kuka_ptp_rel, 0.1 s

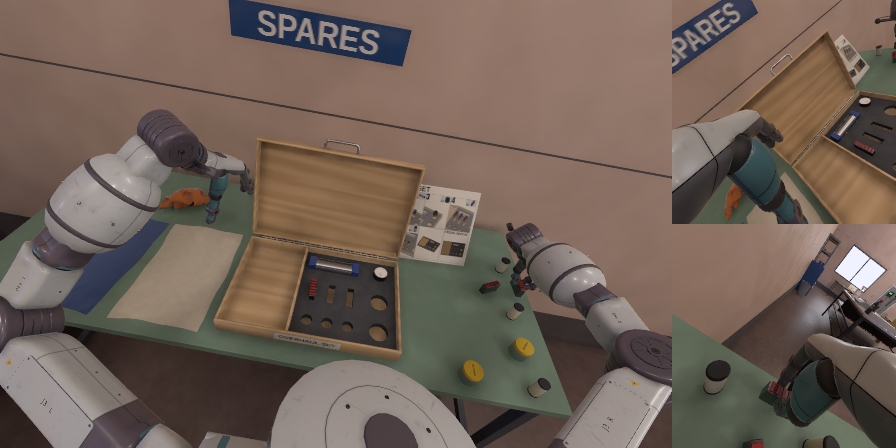R joints 145 51 -122 68 -108 88 -73, 871 -614 74, 1 1 -100, 0 -100 -1, 15, tips 21 39 153, 29 74 155, 5 75 154. L joints 133 69 -57 105 91 -92 18, 681 377 382, 1 0 -100, -94 33 -1, 119, tips 21 14 152, 30 -130 154, 6 -130 154. Torso joints 278. Base. Camera 62 102 928, 74 0 -67, 11 -98 13

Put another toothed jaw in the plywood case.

R: PTP_REL {A1 0.85, A2 0.18, A3 0.28, A4 1.65, A5 0.04, A6 1.33, A7 0.85}
R: GRIP(0.3)
